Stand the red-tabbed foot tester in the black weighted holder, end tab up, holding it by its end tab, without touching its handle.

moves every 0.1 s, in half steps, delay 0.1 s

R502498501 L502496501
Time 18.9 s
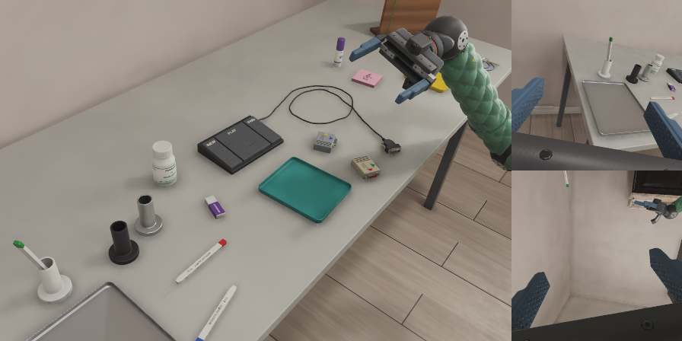C540 R560604440424509436563530428110e687688500 L457630275451518585586496550110e569699181

Re511484509
Re534458521
Re549438529
Re550432529
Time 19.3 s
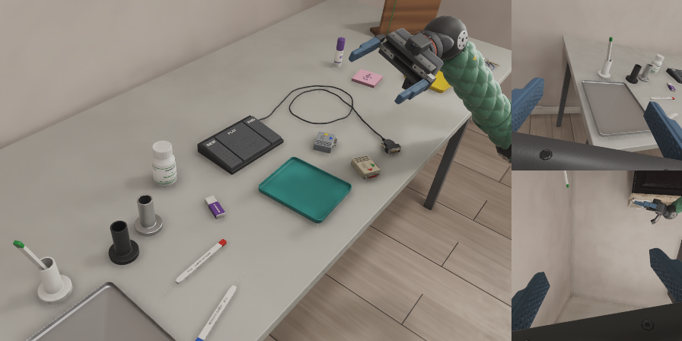C540 R560603440423509436563530428110e690684502 L456630275451518585586496550110e569699181

R504498501e547432525
Re542432523
Re539434519
Re534436517
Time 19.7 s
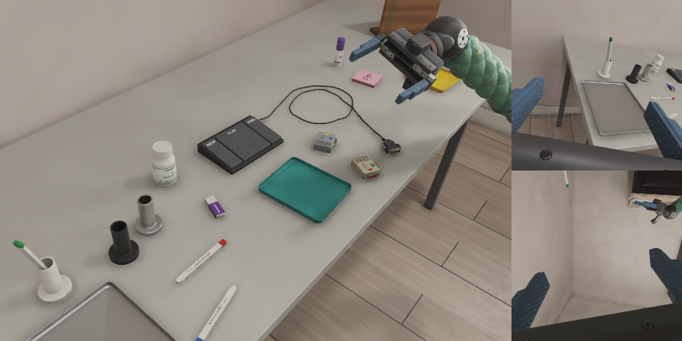C540 R560604440424509436563530428110e701669508 L457630275451518585586496550110e569699181

Re529440514
Re524444511
Re522448510
Re519450509
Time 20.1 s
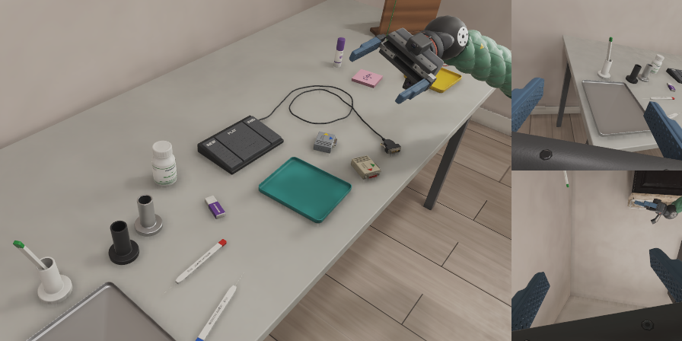C540 R560604440424509436563530428110e709655511 L457630275451518585586496550110e569699181

Re517454507
Re512458505
Re512460505
Re512462505
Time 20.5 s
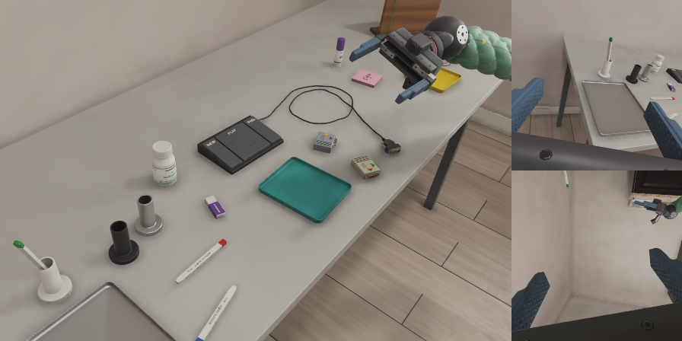C540 R560603440423509436563530428110e713644512 L457630275451518585586496550110e569699181

Re505466503
Re505468503
Re505470503
Re502470501
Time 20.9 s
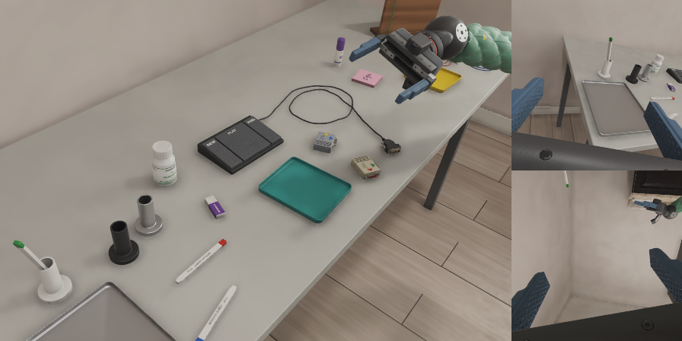C540 R560604440424509436563530428110e716636513 L457630275451518585586496550110e569699181

Re505472503
Re502472501
hold
hold
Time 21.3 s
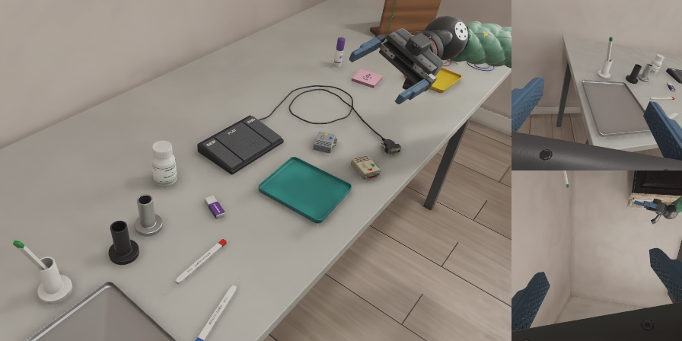C540 R560603440423509436563530428110e718630513 L457630275451518585586496550110e569699181

hold
hold
R482510489503500495488
R458526479504500493476
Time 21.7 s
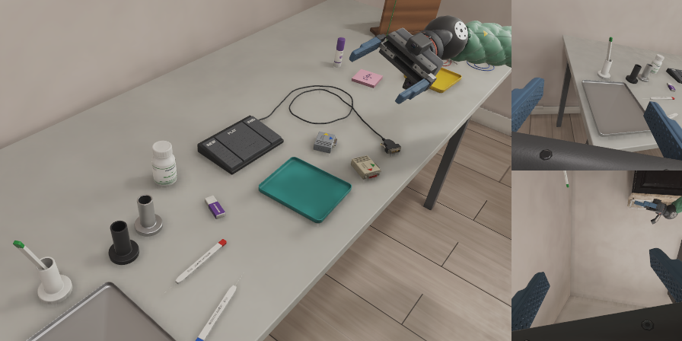C540 R560604440423509436563530428110e718629513 L457630275451518585586496550110e569699182

R434542468507498488500
R424552463507498483468e393500520 L502498499
R419556460509500483500e388492517
R421560461509500483488e391490512
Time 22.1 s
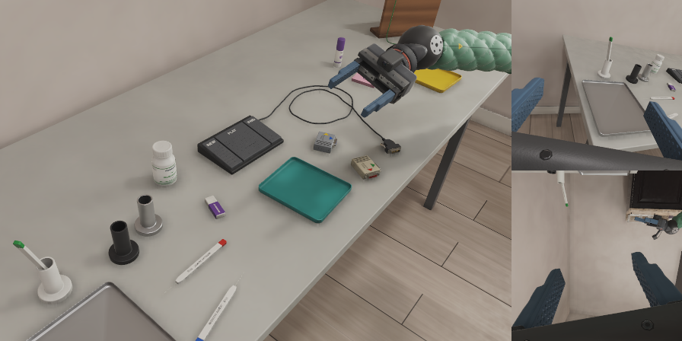C540 R545613434426519436567526430074e702630517 L456630275451518585586496550110e569699181

R424562463509500481500 L504494499
R424564464509500481488
R425566466509500481500 L502498501
R427566466509500481500
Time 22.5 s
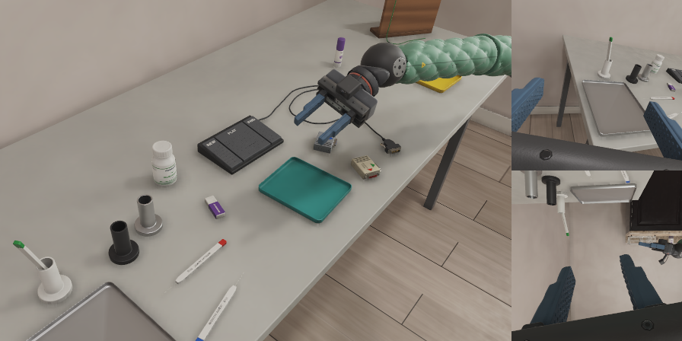C540 R528627426430533437571521432050e680628518 L457630275451518585586496550110e569699181

R427568466511500480500
R429570467511500480500
R432574468511500480500e396496481
R436576469512498478500
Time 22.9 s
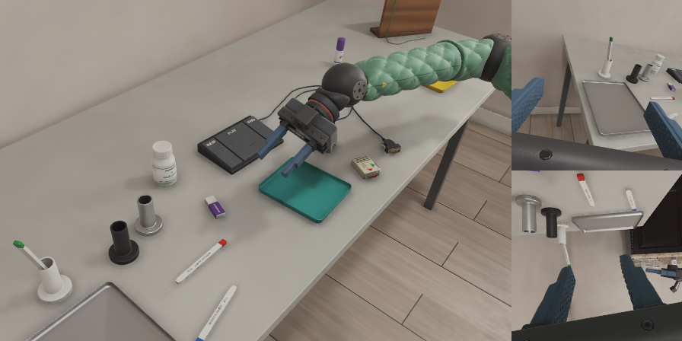C540 R512643419436547439574515434050e658628516 L456630275451518585586496550110e569699181

R439576471511498476500
R443580471513500475500
R450578473513500475500
R461572476515498473500e407492463
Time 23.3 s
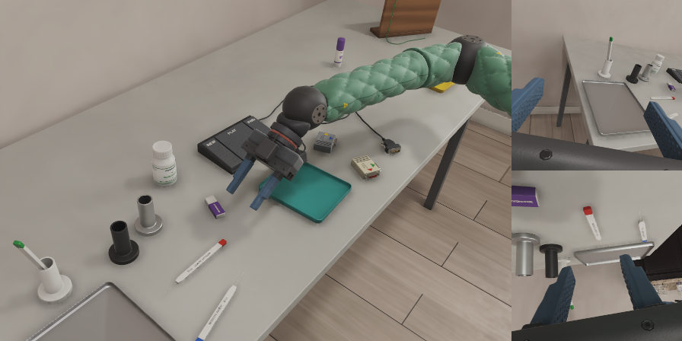C540 R499660412447563443577507436050e638628511 L456630275451518585586496550110e569700181

R476556482511500476500
R491532490508500485500
R499518498504500493500
hold
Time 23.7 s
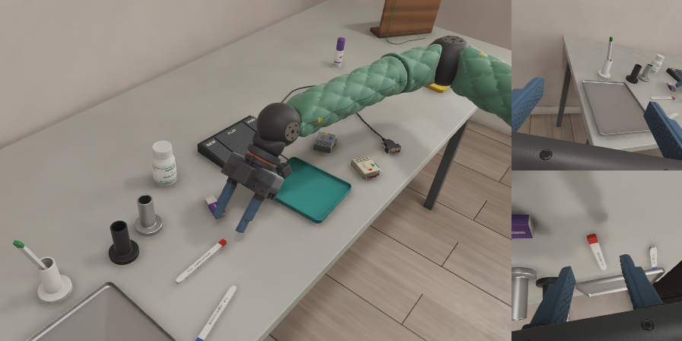C540 R494671409457574448578500437050e625626506 L456630275451518585586496550110e569699181

hold
hold
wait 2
R504494501
hold
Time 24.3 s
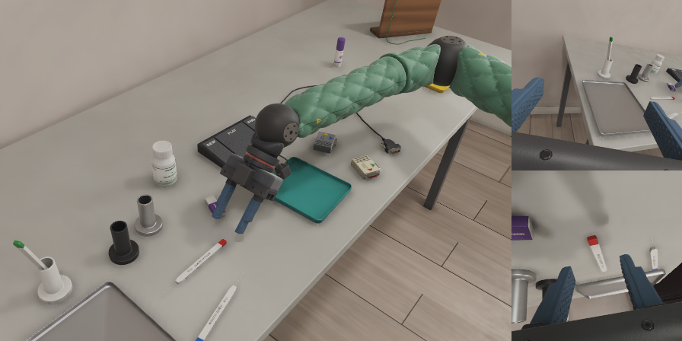C540 R494671409458574448578500437050e624626506 L456630275451518585586496550110e569699181

hold
L504496499
hold
R502498499500500500484
R495512489
R488526481 L502496501
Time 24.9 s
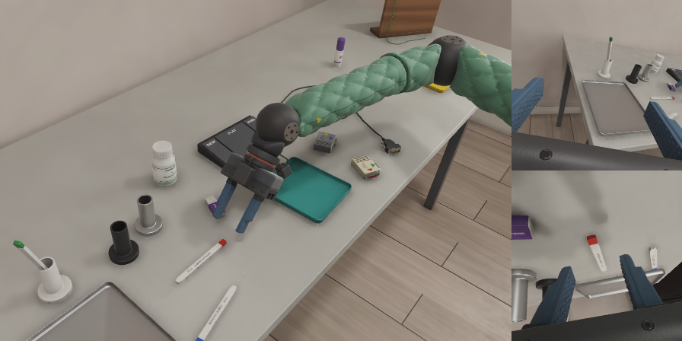C540 R494671409458574448578500437044e624626506 L457630275451518585586496550110e569699181

R488534483
R494532495
R500524500
R502518501
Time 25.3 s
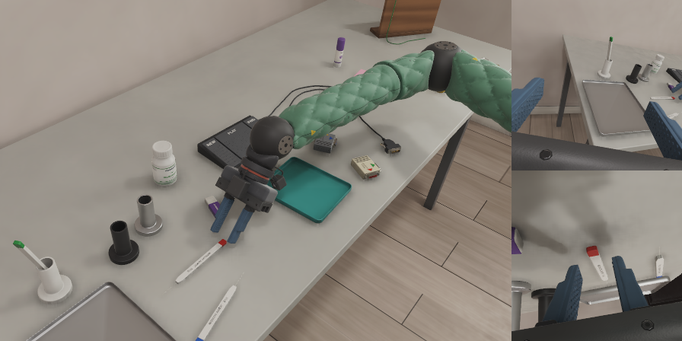C540 R491677406458574448578500437034e621629504 L456630275451518585586496550110e569699181

R504508499
hold
hold
hold
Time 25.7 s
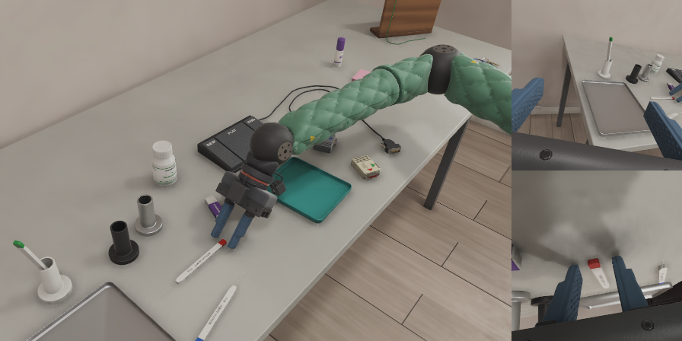C540 R492680406458574448578500437034e621631504 L457630275451518585586496550110e569699181

R498498501
hold
R498498501
hold
hold
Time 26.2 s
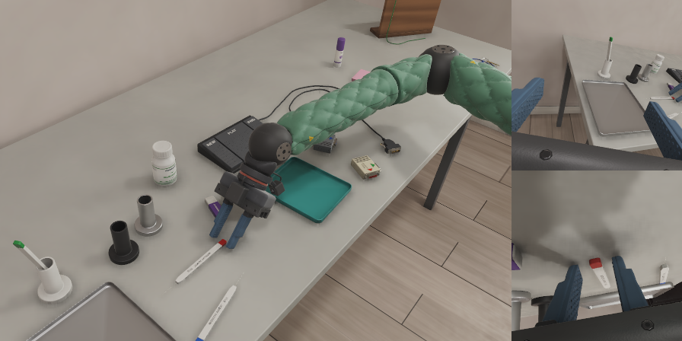C540 R491680406458574448578500437034e620631504 L456630275451518585586496550110e569699181

hold
R504498501500500500466
hold
hold
R502496499
